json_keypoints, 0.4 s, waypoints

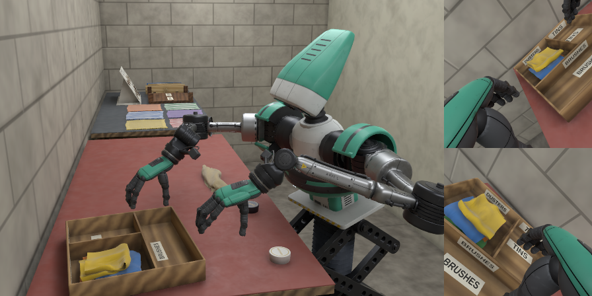R 617 -90 134, 13 0 -99, 99 -3 13, 86, tips 15 -3 125, 21 97 125, 4 97 125, -13 97 122, -27 97 106. L 548 214 169, 19 -9 -98, -89 40 -21, 86, tips 15 3 125, 21 -98 126, 4 -97 126, -13 -98 122, -28 -97 106. Base. Camera 1017 1040 641, -47 -84 -28, -87 49 0
{"right": {"points": [601.8, -89.9, 252.7, 565.0, -88.3, 126.8, 669.7, -91.1, 140.5], "thumb": [14.5, -3.4, 124.7], "index": [20.8, 97.2, 125.3], "middle": [4.0, 97.3, 125.4], "ring": [-12.8, 97.4, 122.0], "little": [-27.5, 96.6, 105.9]}, "left": {"points": [525.4, 224.2, 286.7, 500.5, 234.8, 158.4, 595.3, 192.9, 180.2], "thumb": [14.6, 3.4, 124.6], "index": [21.1, -97.7, 125.9], "middle": [3.6, -97.4, 125.7], "ring": [-12.7, -97.5, 121.9], "little": [-27.7, -97.2, 106.0]}, "base": [0.0, 0.0, 0.000]}

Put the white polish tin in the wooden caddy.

{"right": {"points": [501.3, -169.6, 235.9, 461.9, -172.7, 110.9, 566.3, -164.6, 122.2], "thumb": [14.6, -3.3, 124.7], "index": [20.8, 97.4, 125.2], "middle": [4.1, 97.7, 125.3], "ring": [-12.7, 97.6, 122.0], "little": [-27.6, 98.1, 106.3]}, "left": {"points": [492.4, 172.0, 234.1, 453.5, 174.4, 108.8, 558.5, 168.4, 120.8], "thumb": [14.7, 3.3, 124.7], "index": [21.1, -97.6, 126.0], "middle": [3.7, -97.6, 125.7], "ring": [-12.7, -97.7, 121.9], "little": [-27.8, -98.2, 105.9]}, "base": [-0.6, 0.3, -0.001]}
